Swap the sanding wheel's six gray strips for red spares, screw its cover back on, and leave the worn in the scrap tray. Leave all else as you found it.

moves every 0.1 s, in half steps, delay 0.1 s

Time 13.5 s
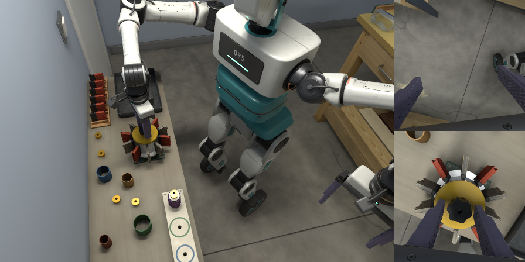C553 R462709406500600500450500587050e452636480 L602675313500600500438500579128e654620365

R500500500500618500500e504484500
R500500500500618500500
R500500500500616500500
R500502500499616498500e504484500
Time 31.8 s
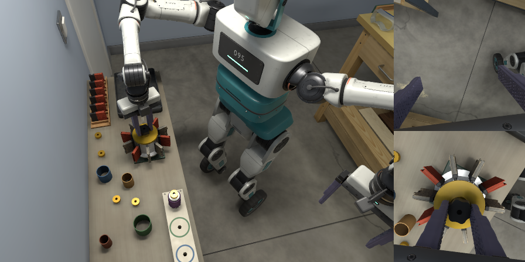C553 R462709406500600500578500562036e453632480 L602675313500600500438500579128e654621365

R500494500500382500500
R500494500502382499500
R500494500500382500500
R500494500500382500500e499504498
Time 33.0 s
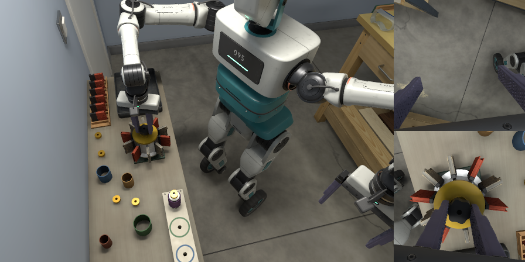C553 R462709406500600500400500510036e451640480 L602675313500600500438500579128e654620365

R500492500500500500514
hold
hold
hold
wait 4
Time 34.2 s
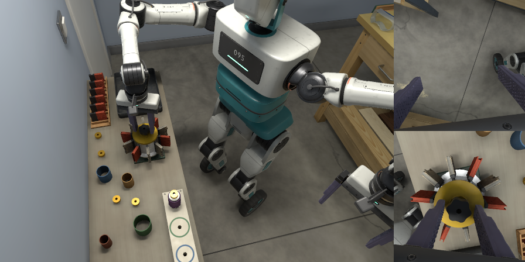C553 R462708406500600500402500519050e452639480 L602675313500600500438500579128e654620365

R500502500500602500500
R500500500500610500500
R500500500500612500500e504482500
R500502500500612500500
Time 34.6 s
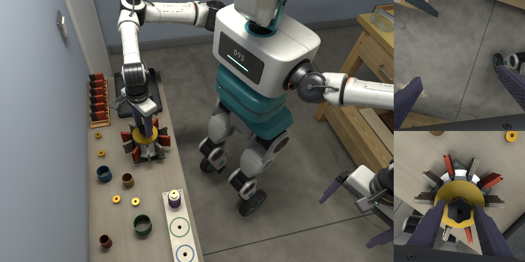C553 R462708406500600500439500580050e452637480 L602675313500600500438500579128e654620365

R502500499500610500500
R500500500500610500500
R500500500500612500500
R500502500499612498500
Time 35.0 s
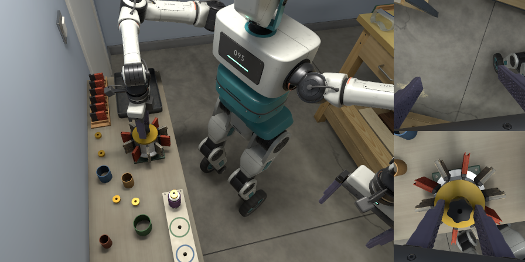C553 R462709406500600500519500598050e453634480 L602675313500600500438500579128e654621365

R500502500499610498500e506480501
R500500500500610500500
R500498500500612500500
R501500502500612500500
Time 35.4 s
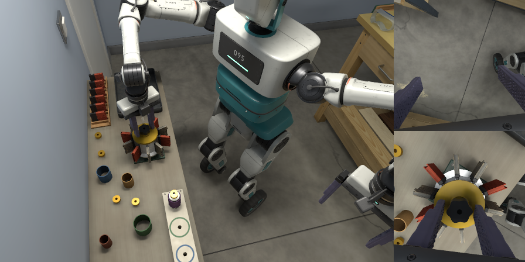C553 R462709406500600500586500551050e454631480 L602675313500600500438500579128e654621365

R500502500500610500500
R500502500500610500500
R500500500500608500500
R500500500500594500500e508480495
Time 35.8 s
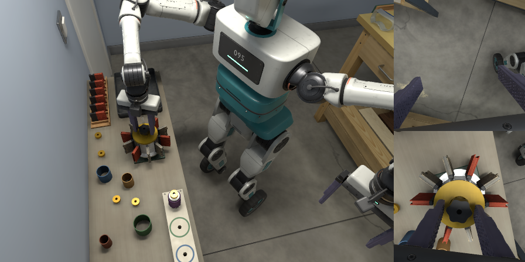C553 R462709406500600500595500469050e455628480 L602675313500600500438500579128e654621365

R500500500500576500460
R500500500500544500460
R500500500500514500460
R500500500500500500460
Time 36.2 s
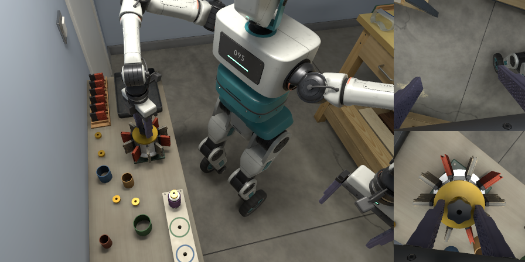C553 R462709406500600500564500424049e456625479 L602675313500600500438500579128e654620365

R500500500500498500490
R500500500500500500490
R500500500500496500490
R500500500500470500500
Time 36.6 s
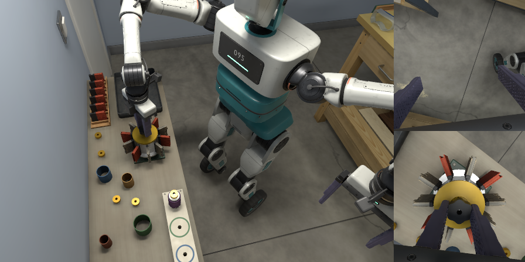C553 R462709406500600500564500423036e456625479 L602675313500600500438500579128e654620365

R500500500500442500500
R500498500500418500500
R500498500500402500500
R500498500500396500500
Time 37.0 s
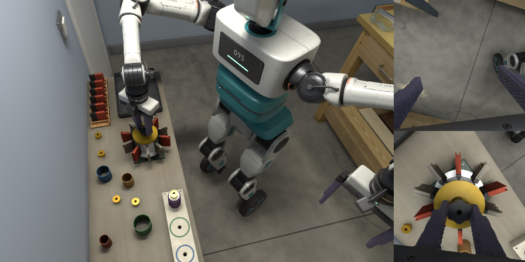C553 R462709406500600500589500454036e455627480 L602675313500600500438500579128e654620365

R500496500500394500500e497510502
R500496500500394500500
R500496500500394500500
R500496500500394500500
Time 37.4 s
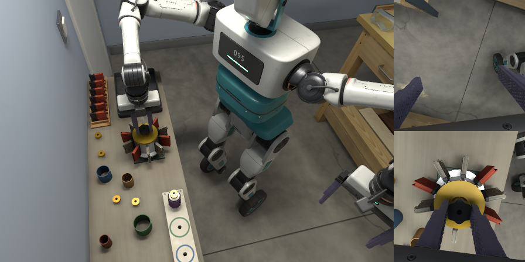C553 R462709406500600500595500531036e454631480 L602675313500600500438500579128e654621365

R502494499500394500500
R502494499500394500500e498506501
R502494499500394500500
R500494500500394500500
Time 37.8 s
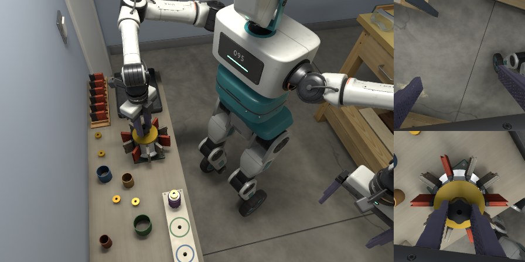C553 R462709406500600500552500585036e453634480 L602675313500600500438500579128e654621365

R500492500500394500500
R500492500500394500500
R502492499500396500500e499500503
R500492500500410500500
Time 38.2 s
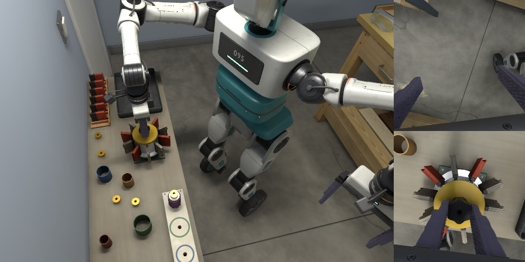C553 R462709406500600500465500594036e452637480 L602675313500600500438500579128e654621365

R501494502500428500500
R501502502502458499500
hold
hold
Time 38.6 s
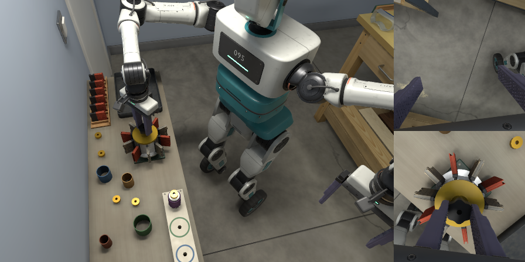C553 R462708406500600500422500563036e452637480 L602675313500600500438500579128e654621365

hold
hold
R500488500
R499476503500506500500
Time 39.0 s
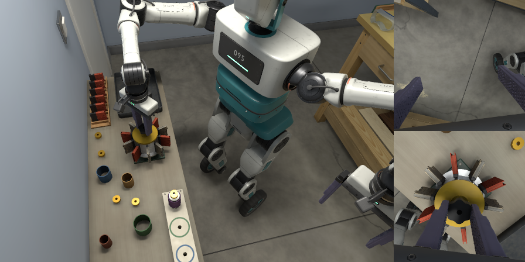C553 R462708406500600500422500563036e452637480 L602675313500600500438500579128e654621365

R497474521500542500500
R494478539500578500500
R492486548500596500500
R492494550500600500500e495482548
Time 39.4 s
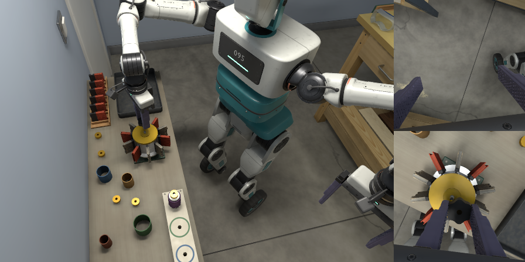C553 R461702412500600500452500588036e451634485 L602675313500600500438500579128e654621365

R493498549502602499500e498480549
R493498549502602499500
R492502550500602500500
R492504550500602500500
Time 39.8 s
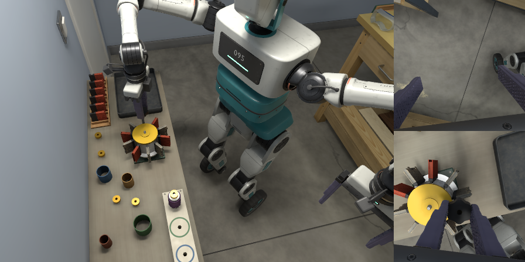C553 R459702422500600500527500596036e450631496 L602675313500600500438500579128e654621365

R492510548500602500500
R494518546500602500500e503496546
R493544545502592499500e501504539
R493568538502578499500
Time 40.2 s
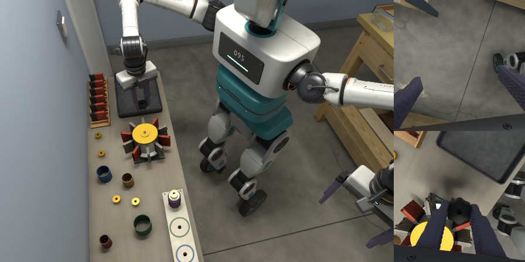C553 R457706433500600500587500550036e450630507 L602675313500600500438500579128e654621365

R497592521500546500500
R499604506500516500500
R500600500
R500586500498500501500
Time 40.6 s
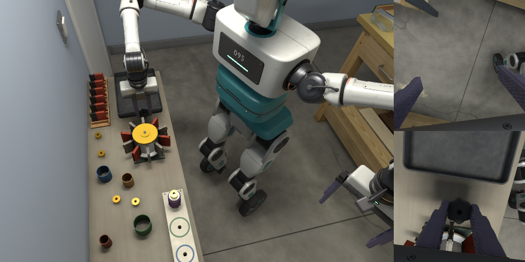C553 R457726437501600501597499523036e449637509 L602675313500600500438500579128e654621365

R500558500e496520490
R500532500
R500512500
R500504500
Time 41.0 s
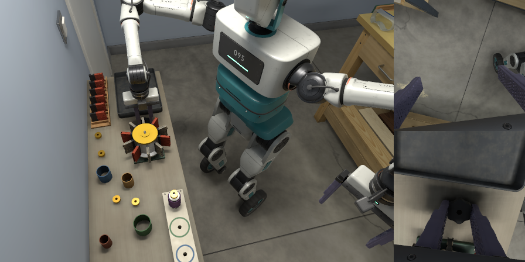C553 R457737437500600500597500523036e448643507 L602675313500600500438500579128e654621365

hold
hold
R500504500500500500516
hold
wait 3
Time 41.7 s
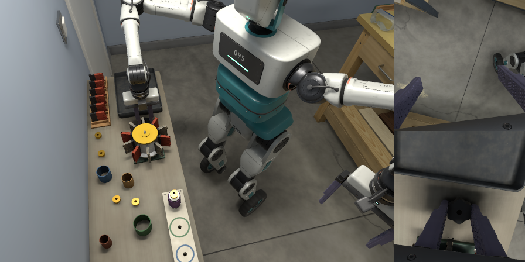C553 R457737437500600500597500523048e448643507 L602675313500600500438500579128e654621365

hold
R500488500
R500470500
R500448500
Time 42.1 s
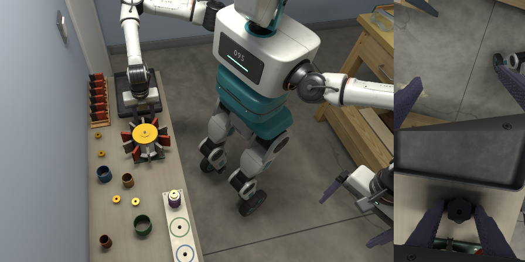C553 R457736437500600500597500523052e448643507 L602675313500600500438500579128e654621365

R500428500
R500416500
R500414500
R502416489502496499540e510460496
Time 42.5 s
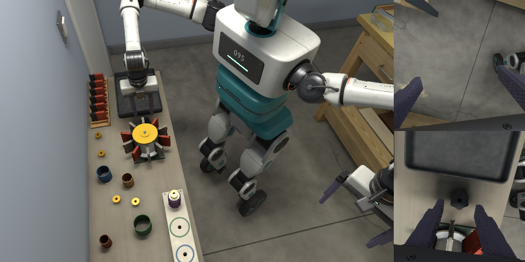C553 R457720437500600499597500523052e449637510 L602675313500600500438500579128e654621365

R504420469502490499540
R508438445500480500540
R513464423500472500540
R516488409500468500540
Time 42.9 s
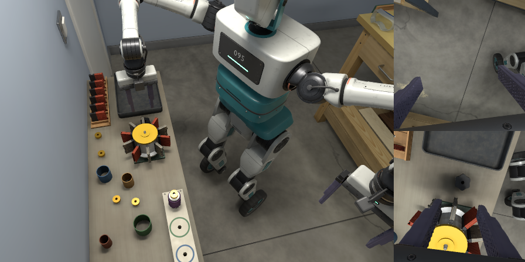C553 R458704428500600499594500534071e450630505 L602675313500600500438500579128e654621365

R515502405501466502522
R513514416500470500500
R510528437500476500500
R504534462498486501500
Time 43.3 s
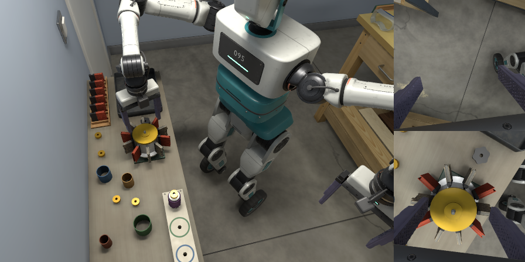C553 R462706409501600501583499555104e453630485 L602675313500600500438501579128e654621365

R499532484
R501528497e499504498
R501526502
R500518500
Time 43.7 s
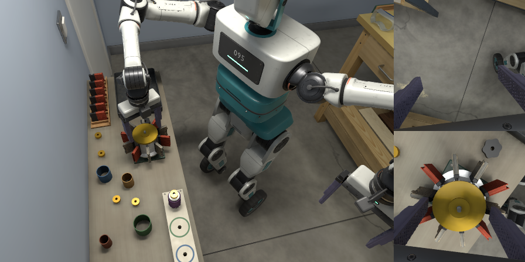C553 R462712406500600500581500558104e453633479 L602675313500600500438500579128e654621365

hold
hold
R498500501500500500460
R500500500500498500460
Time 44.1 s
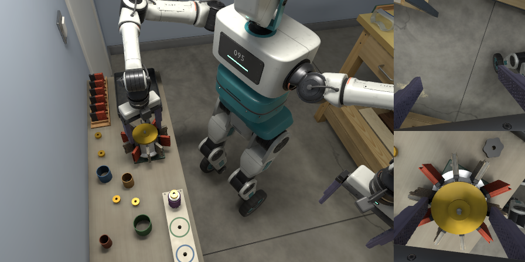C553 R462714406500600500581500558104e453634479 L602675313500600500438500579128e654621365

R500500500500500500460
R500500500500500500460
R500500500500500500490
R500500500500500500490
R500500500500500500490
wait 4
R500482500
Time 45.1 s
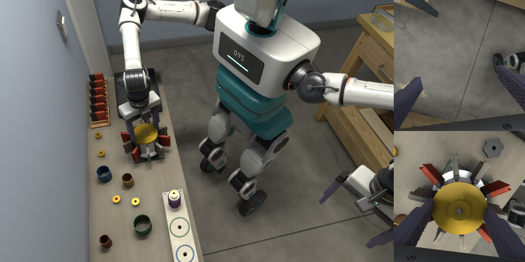C553 R462714406500600500581500559084e453634479 L602675313500600500438500579128e654621365

R500462500
R500450500
R502452496
R517460470500506500500
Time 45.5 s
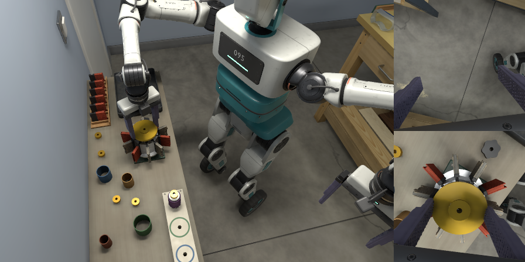C553 R462707406500600500581500559084e454631480 L602675313500600500438500579128e654621365

R535472443500512500500
R547486421500514500500
R554496409500516500500
R557508407498518501500
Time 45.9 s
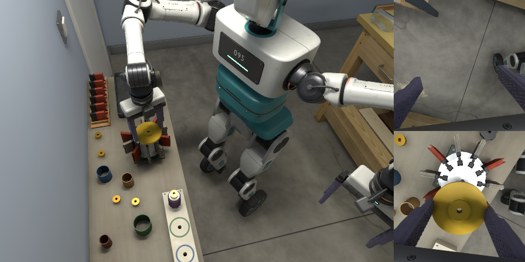C553 R468701395500600500585499553084e459629469 L602675313500600500438501579128e654621365

R553520412498518501500
R540550429498514501500
R528580451498508501500
R513602475498504501500
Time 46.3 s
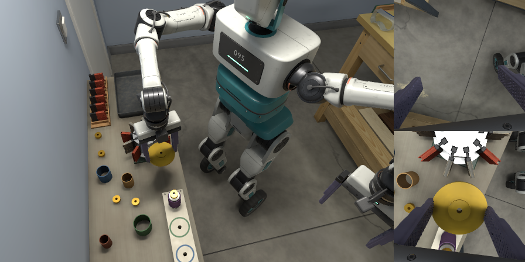C553 R480706377500600501591499541084e471634451 L602675313500600500438501579128e654620365

R503608493e501548487
R500604500
R500590500
R498562501
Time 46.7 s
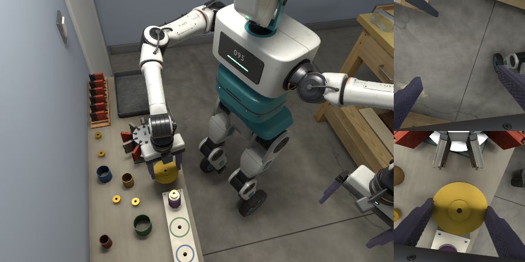C553 R482729374500600501592500540084e473645446 L602675313500600500438501579128e654620365

R498534501
R500514500
hold
hold
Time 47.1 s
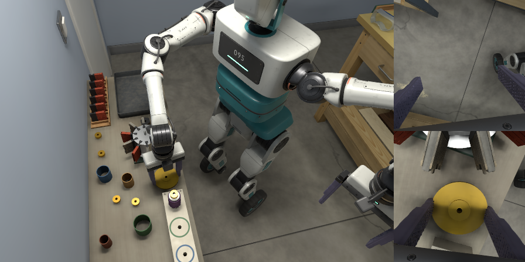C553 R482738374500600500592500540084e473650445 L602675313500600500438500579128e654620365

R500500500500500500520
hold
hold
hold
hold
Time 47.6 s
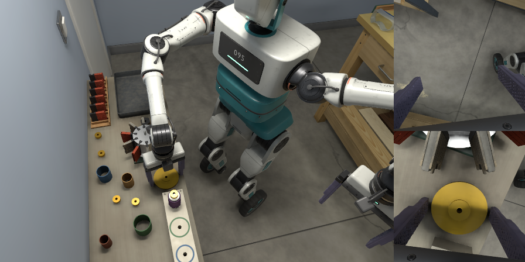C553 R482738374500600500592500540104e473650445 L602675313500600500438500579128e654620365

hold
R500488500
R500468500
R500442500
R500420500
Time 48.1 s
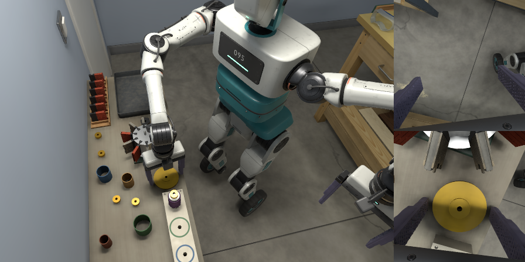C553 R482735374500600500592500540104e473648446 L602675313500600500438500579128e654620365

R498408501
R500406500
R493414519500502500460
R477426550500504500460
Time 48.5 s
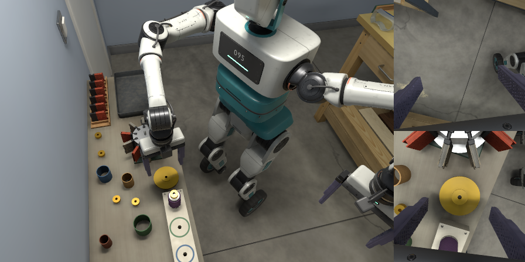C553 R482716374500600500592500540104e472638448 L602675313500600500438500579128e654620365

R462448578502508499460
R454474596502510499500
R452494604502512499460e449476599
R452500607502512499460
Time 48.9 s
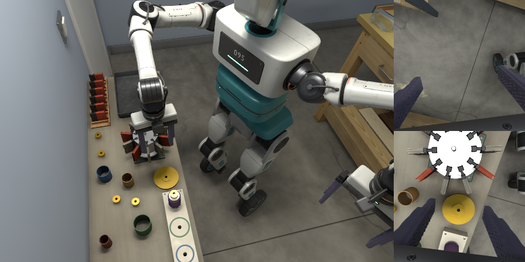C553 R474704389499600499594501535070e462630463 L602675313500600500438500579128e654620365

R451502609502510499460
R450506608502510499500
R454522596502510499500
R464544577502508499500
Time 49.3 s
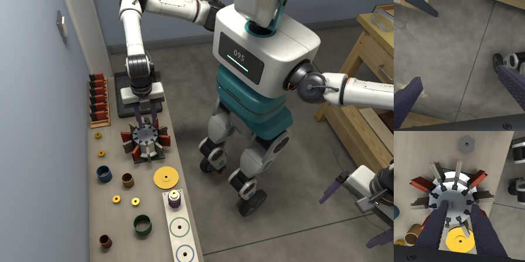C553 R463704412500600499596500527028e453628487 L602675313500600500438500579128e654621365

R477556550502506499500
R490554521
R498546504e497512492
R502538499
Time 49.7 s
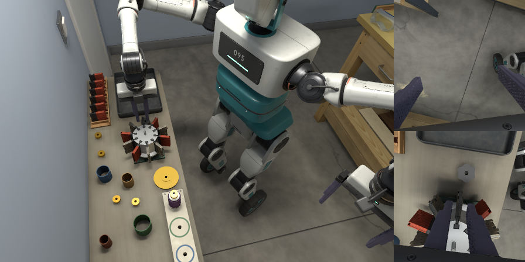C553 R458715424501600499597500523024e450633497 L602675313500600500438500579128e654621365

R500524500501500502476
R500512500
hold
hold
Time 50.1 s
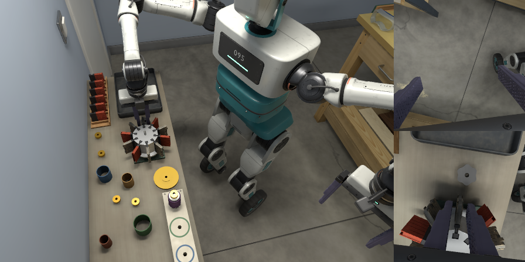C553 R458721424500600500597500523024e449634496 L602675313500600500438500579128e654621365

hold
hold
hold
hold
R500486500
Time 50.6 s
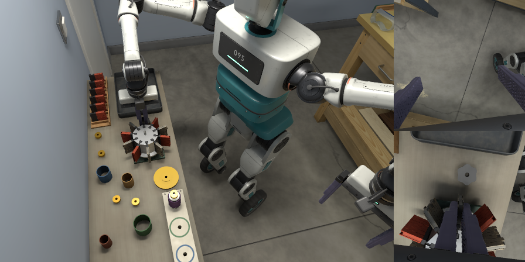C553 R458721424500600500597500523008e449634496 L602675313500600500438500579128e654621365

R500468500
R500450500
R500436500
R500426500
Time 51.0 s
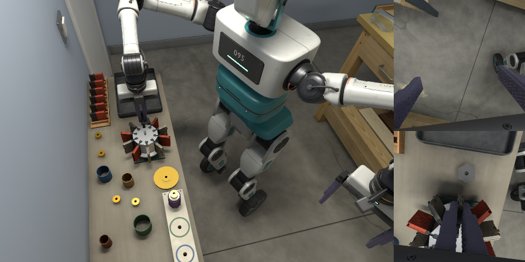C553 R458713424500600500597500523008e450632497 L602675313500600500438500579128e654621365

R499428506500494500500
R488448529500460500500
R476468555502424499500e500500557
R470484569502408499500e500510567
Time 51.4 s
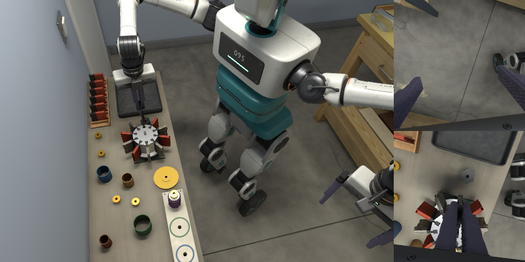C553 R457700426500600499594501535008e451627501 L602675313500600500438500579128e654621365

R471496570502404499500e499522569
R471502570500402500500e502524567
R470506569501402502500e506524565
R470520569501402502500e508530561
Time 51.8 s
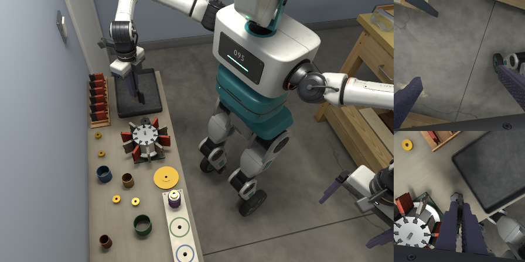C553 R449698443500600499539501592008e451631517 L602675313500600500438500579128e654620365

R472542568503408501500e510536560
R479574549502432499500e506540543
R488596526502460499500e500534519
R495592510500482500500
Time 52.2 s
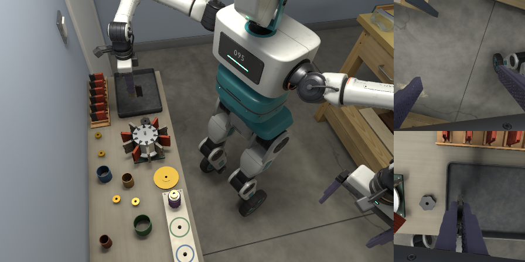C553 R444710455501600500482500598008e453639529 L602675313500600500438500579128e654621365

R499576503
R500556500
R500538500
R500524500
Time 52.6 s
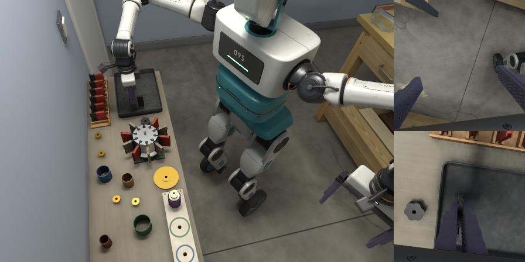C553 R443726456500600500477500597008e452645530 L602675313500600500438500579128e654620365

R500516500
R500508500
R500502500500498500500
hold
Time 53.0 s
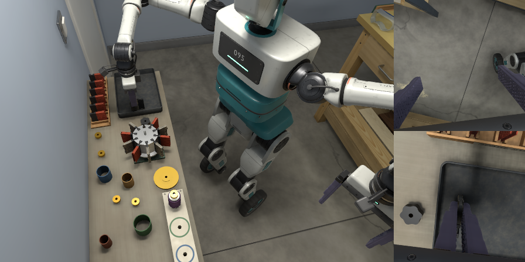C553 R443729456500600500477500597008e452646529 L602675313500600500438500579128e654620365

hold
R502500499500500500516
hold
hold
hold
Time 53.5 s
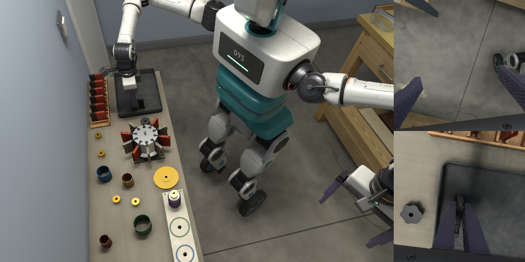C553 R443729456500600500476500597022e452646529 L602675313500600500438500579128e654620365

R500498500
R500490500
R500480500
R498466501
